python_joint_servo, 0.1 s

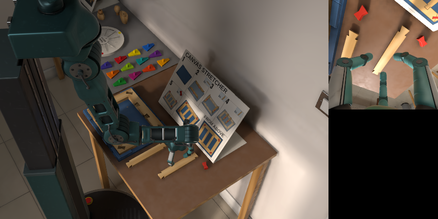R joints 1 5 82 36 -108 64, 370 56 68, -1 1 -100, 50 -87 -1, 58, tips 0 -37 153, 32 18 152, -32 19 152. Torso joints 827. Base. Camera 244 -859 1457, 5 64 -76, 100 -8 0
arm.servo_j([0.025, 0.094, 1.433, 0.625, -1.882, 1.110])
arm.gripper.move(0.058)
arm.move_thumb(0.000, -0.037, 0.153)
arm.move_index(0.032, 0.018, 0.152)
arm.move_middle(-0.032, 0.019, 0.152)
torso.move(0.827)
base.move(0.000, 0.000, 0.000)

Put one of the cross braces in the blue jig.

arm.servo_j([0.063, 0.146, 1.292, 0.588, -1.828, 1.023])
arm.move_index(0.032, 0.019, 0.152)
arm.move_middle(-0.033, 0.019, 0.153)
